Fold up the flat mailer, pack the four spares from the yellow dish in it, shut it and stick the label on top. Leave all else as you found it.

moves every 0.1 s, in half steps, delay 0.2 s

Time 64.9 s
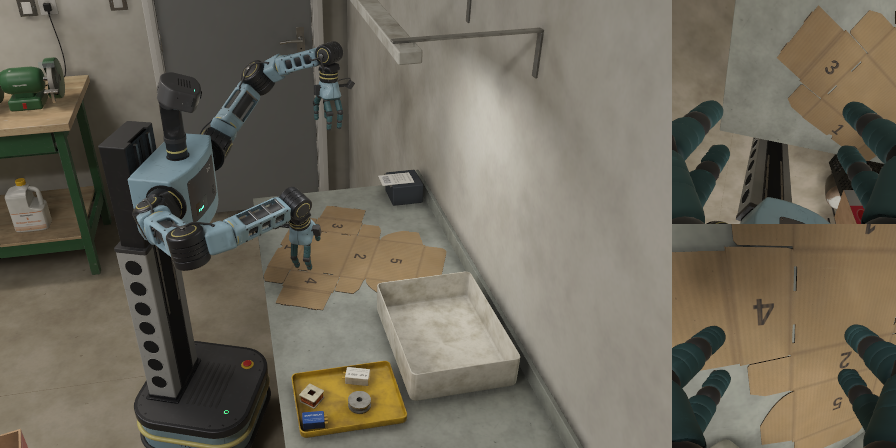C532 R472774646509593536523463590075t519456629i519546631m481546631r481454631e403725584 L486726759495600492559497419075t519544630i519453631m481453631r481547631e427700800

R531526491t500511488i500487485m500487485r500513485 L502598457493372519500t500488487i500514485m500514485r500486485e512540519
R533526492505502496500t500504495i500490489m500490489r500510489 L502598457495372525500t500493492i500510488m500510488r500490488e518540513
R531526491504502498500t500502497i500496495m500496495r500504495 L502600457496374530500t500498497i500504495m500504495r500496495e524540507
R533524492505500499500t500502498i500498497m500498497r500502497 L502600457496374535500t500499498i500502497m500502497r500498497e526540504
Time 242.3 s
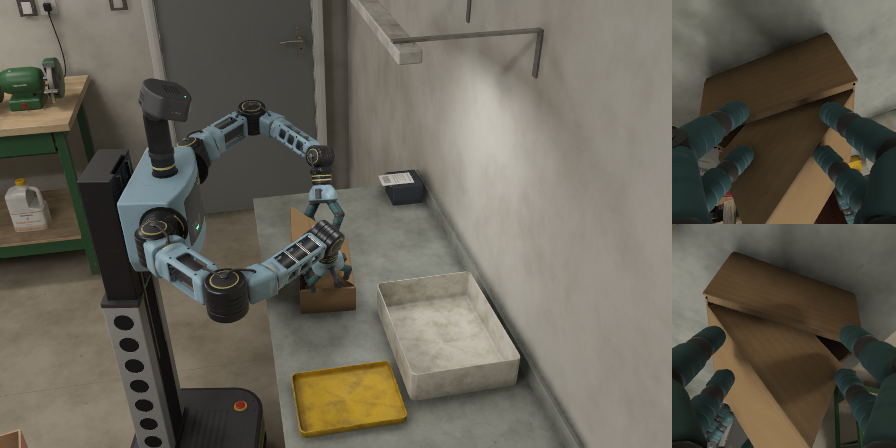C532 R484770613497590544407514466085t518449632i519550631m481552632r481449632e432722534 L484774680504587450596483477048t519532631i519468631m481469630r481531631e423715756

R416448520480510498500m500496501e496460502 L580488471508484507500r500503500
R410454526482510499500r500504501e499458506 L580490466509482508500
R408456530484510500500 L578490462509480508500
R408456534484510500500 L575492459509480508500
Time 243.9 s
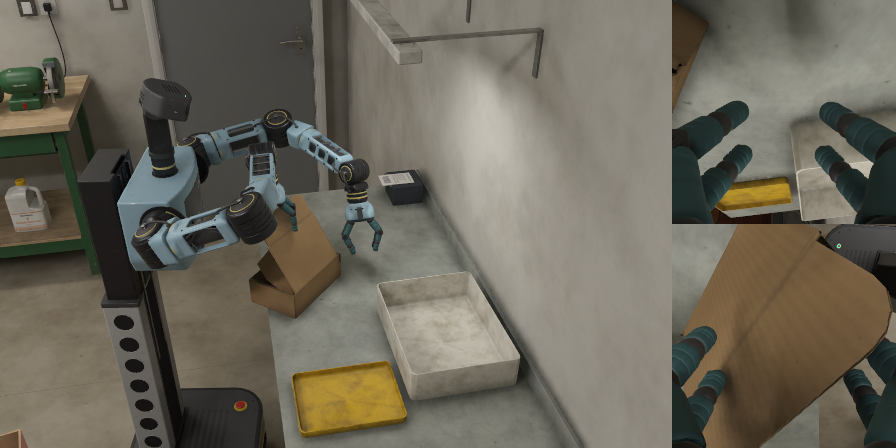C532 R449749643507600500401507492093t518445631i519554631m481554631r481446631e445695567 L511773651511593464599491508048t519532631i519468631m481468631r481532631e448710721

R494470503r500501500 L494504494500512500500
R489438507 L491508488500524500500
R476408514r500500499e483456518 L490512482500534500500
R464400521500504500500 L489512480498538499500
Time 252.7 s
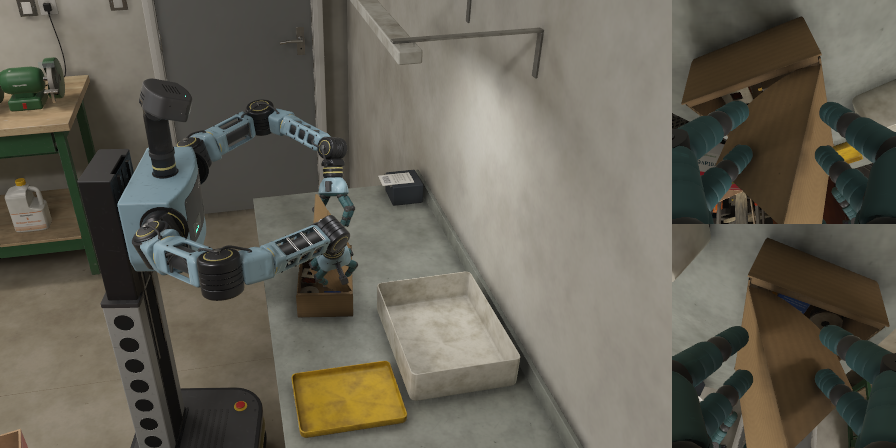C532 R489765610500587550406517471048t518468631i519532631m481532631r481468631e431709534 L489765671501587450594483471048t519532631i519468631m481468631r481532631e432712749

R469540501 L469540501
R477540500 L477538500
R481536500 L481538500e499508502
R486528501 L486530501m500500499e500502500
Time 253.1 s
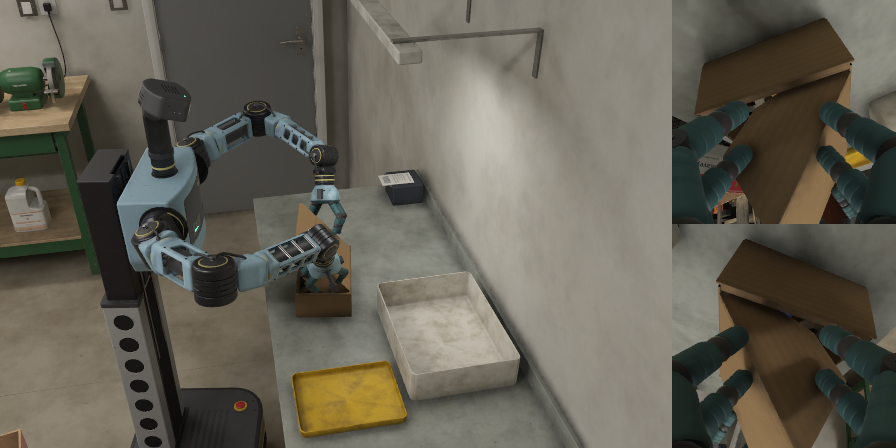C532 R483772610500587550406517471048t518468631i519532631m481533631r481467631e428711531 L483772671501587450594482471048t519532631i519468631m481467631r481534631e429715752

L491518499r500498500
L496508500m500501499
R497502501500500500500m500498500 Lr500497501
hold
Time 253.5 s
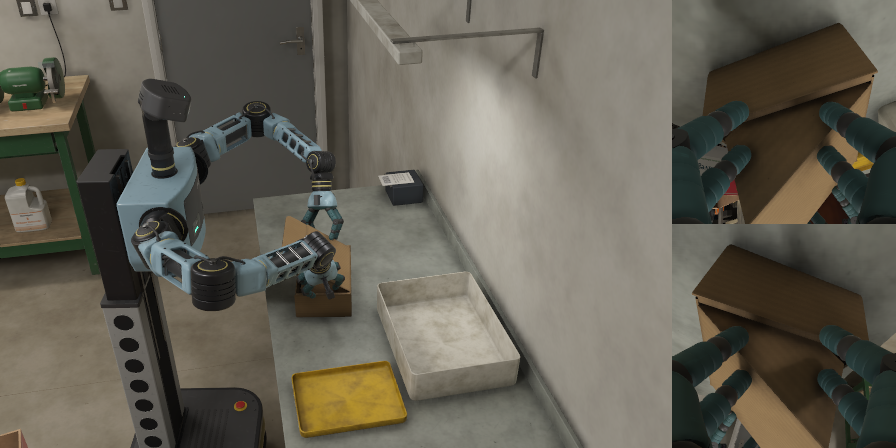C532 R481776610500587550406517471048t518468631i519532631m481534631r481467631e427713530 L481776671501587450594482471048t519532631i519468631m481467631r481534631e428715753

Rr500501501 Lm500502500
Rm500497500
R498494499t500493500i500506500m500504500r500495501
R494468490489506503500t500481500i500518500m500518500r500480500e498474503
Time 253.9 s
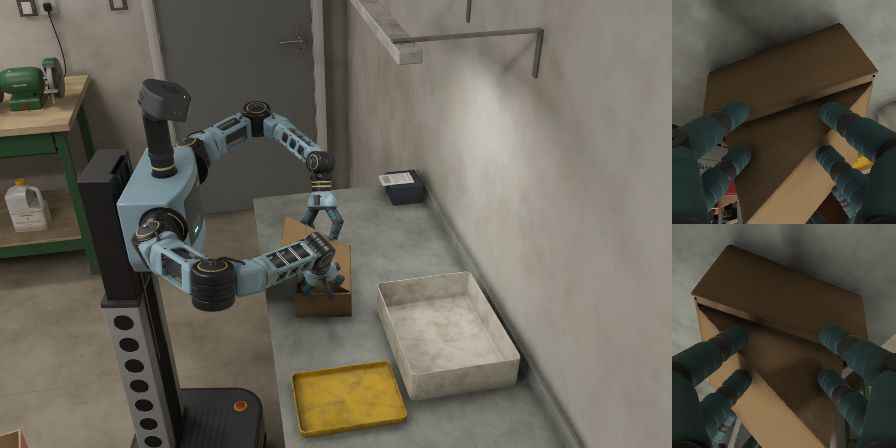C532 R481776610500587550406517471048t518468631i519532631m481534631r481467631e427713530 L481776671501587450594482470048t519532631i519468631m481467631r481533631e428715753

R490438482480514507500t500479500i500521500m500525499r500473499e496456507 Lm500503501r500497500
R472418484473518507500m500525498r500482499
R455418494474518505500m500510499r500493499
R434430510476514502500m500499500r500500499
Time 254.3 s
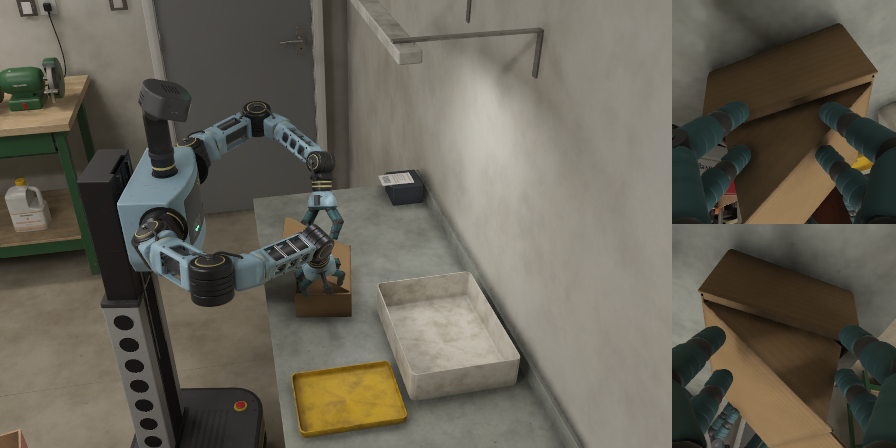C532 R480768608501590543404513475087t518447631i519551631m481555631r481445631e426707530 L481776671501587450594482470048t519532631i519468631m481467631r481533631e428715753

R421442523478512501500
R416452532481510500500r500501500 Lr500497499
R413456537483510502500 Lm500503499
R411458540484510500500e497448524
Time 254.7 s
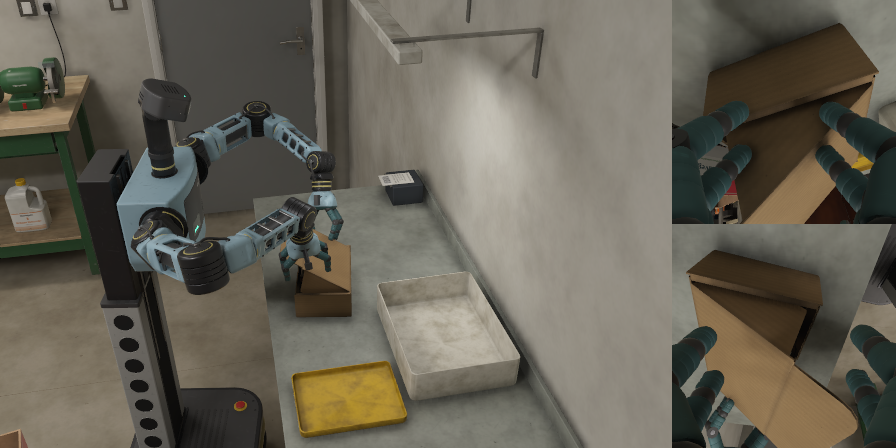C532 R468758610503595530402509481092t518446631i519554631m481555631r481445631e423700531 L481776671501587450594482470048t519532631i519468631m481467632r481533631e428715753

R413460546484510500500 Lm500503499
R421466555481512500500
R433474570478514501500
R452484585478518501500 Lr500497500
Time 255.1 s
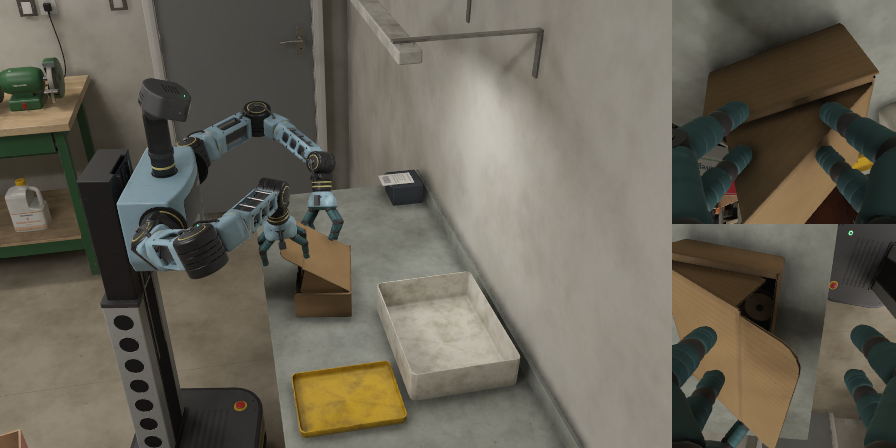C532 R454751617506598520401508487092t518446631i519554631m481555631r481445631e423691535 L481776671501587450594482470048t519532631i519468631m481468631r481533631e428715753

R466494596478518501500
R480502602479520499500
R484506598481518500500
R482512570487512499500e519472602
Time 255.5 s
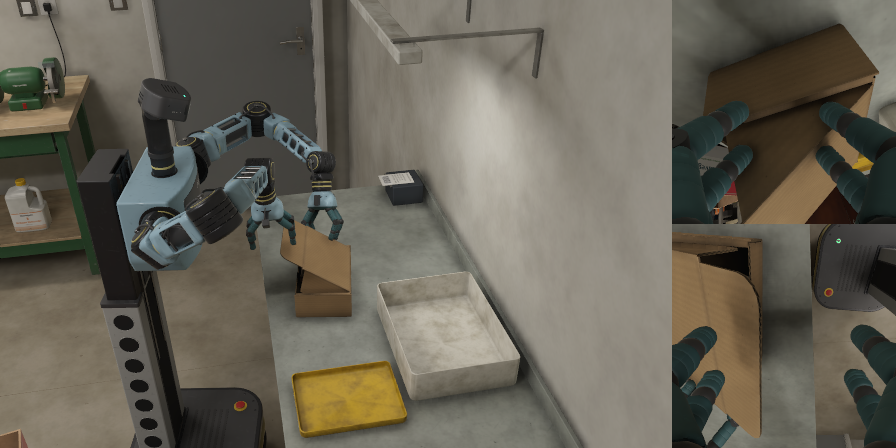C532 R448749630507599508400507495092t518446631i519554631m481555631r481445631e429682549 L481776671500587450594482470048t519532631i519468631m481468631r481533631e428715752

R476518537
R472524512
R473528498 Lm500502500
R480520498
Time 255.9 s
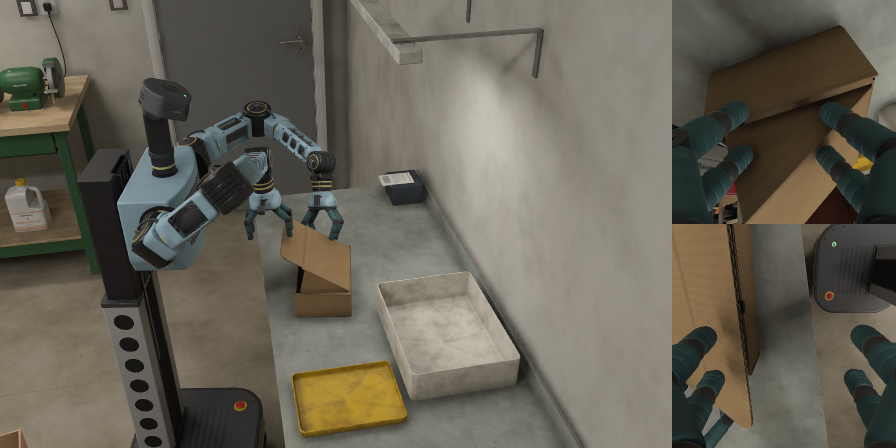C532 R445752641507600499400507501092t518446631i519554631m481555631r481445631e433676568 L482776671500587450594482470048t519532631i519468631m481468631r481533631e428715752

hold
hold
R497500498 Lm500501500
hold
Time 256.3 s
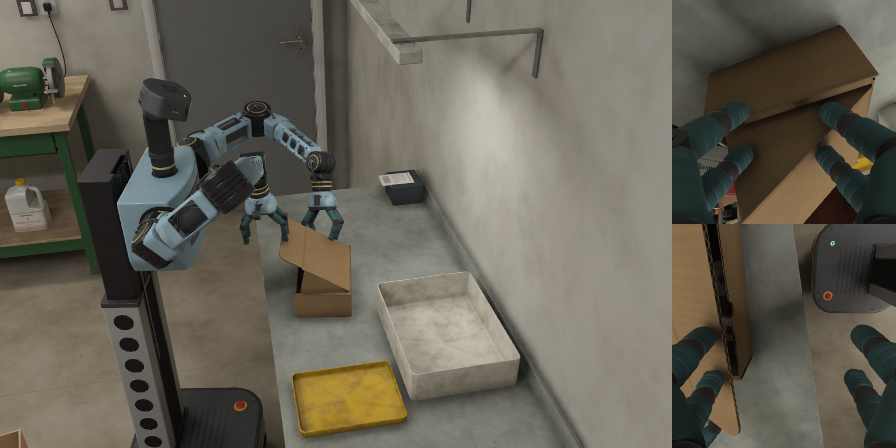C532 R443755641507600500400507501093t518445631i519554631m481555631r481445631e433676569 L482776671500587450594482470048t519532631i519468631m481468631r481532631e428715753

Lr500497500
Rr500501500
hold
R498500496 Lr500497500
Lr500497501
Rt501501500
hold
Rt501501501r500502501 Lm500500501
Rt500501501r500501500
Lr500498499
R497500498t499500500 L516490509
Rr500499500 L544470531503498502500
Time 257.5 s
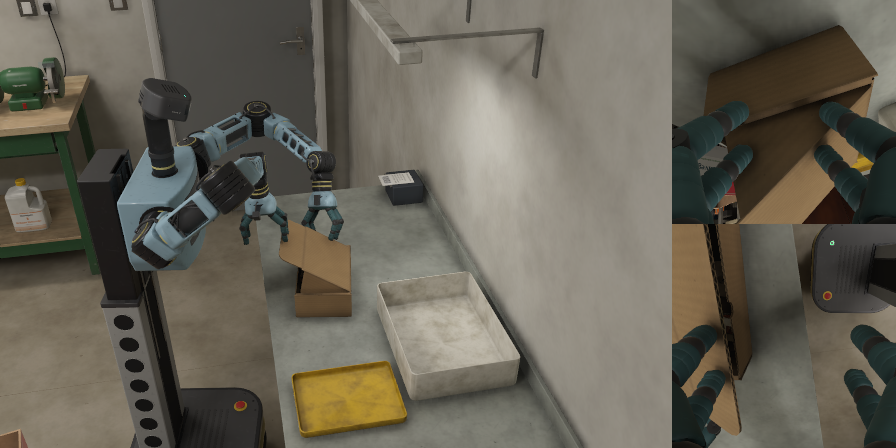C532 R443755641507600500400507501092t519446632i519554631m481555631r481446631e433676568 L482776671501587450594482471048t519532631i519468631m481468632r481532632e428715753

L580458529505492503500m500501499
Rt500500499 L607462500509484508500m500500499r500501500
L619476463512478512500r500502500
L625484437513474513500
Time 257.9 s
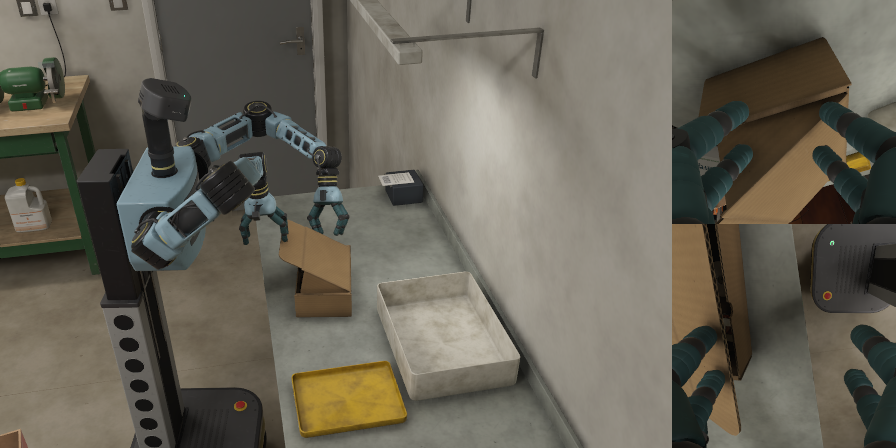C532 R442755641507600500400507501092t518445631i519554631m481555631r481445631e433676569 L490772675500587452595484472048t519532631i519468631m481468631r481530631e432714748

L608492415514474508500
L577500392512472503500
L535510374511472497500
L497520364509474493500
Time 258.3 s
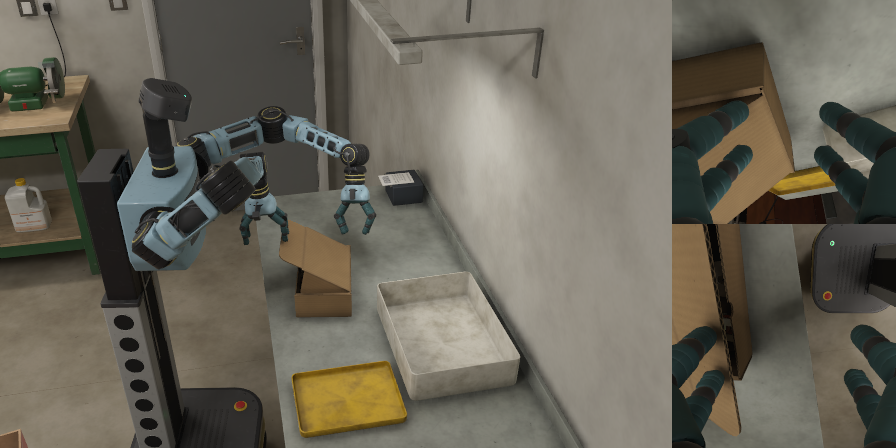C532 R443755641507600500400507501092t518446631i519554631m481555631r481445631e433676569 L508770668499590457598493483048t519532631i519468631m481468631r481532631e444713733

R494504499 L475526385506480494500
R488514497 L469528426503488495500
R480532498t500500501r500501500 L473526468e500494493
R472552500 L479522492499498497500
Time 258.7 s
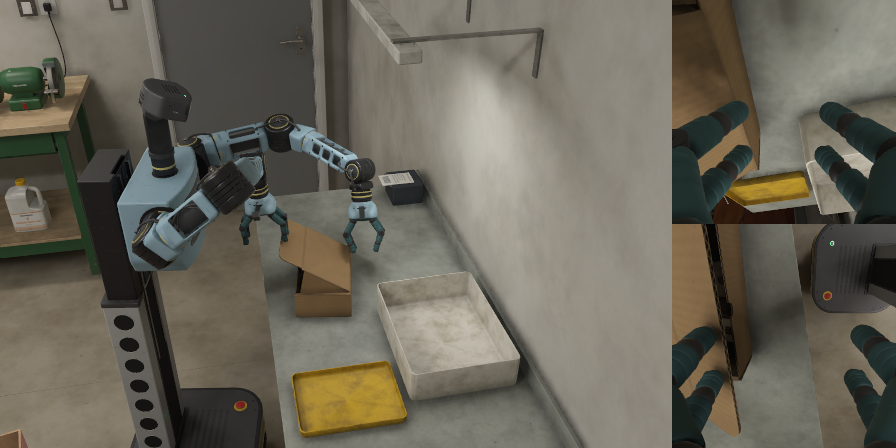C532 R442755641507600500400507501093t518445630i519554631m481555631r481445631e433676569 L511772647506593463600493497048t519532631i519468631m481468631r481532631e450712717

R467574501 L484516500
R461600500 L486512501
R462614498t500501500 L488508500
R470618499 L491506499
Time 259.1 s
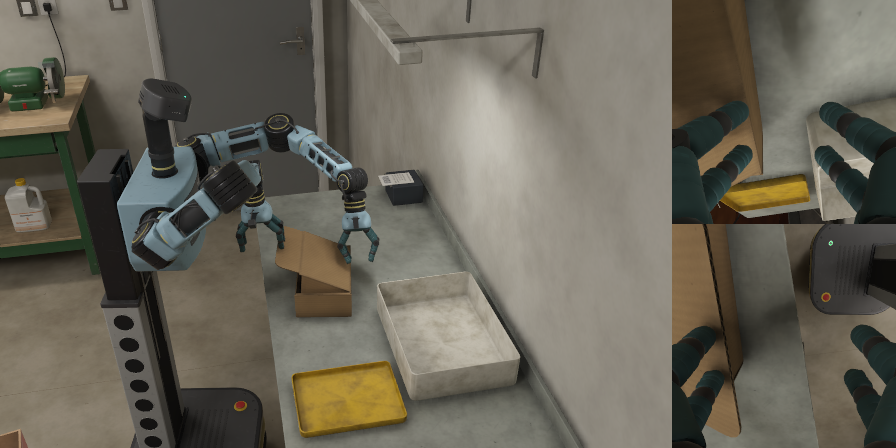C532 R439763641507600500400507501093t518445631i519554631m481555631r481445631e435677571 L508776643508593463600491499048t519532631i519468631m481468631r481532631e450711717

R482608499 L493504500
R491596499r500501500
R497584498r500502501 Li500499500
R498574499
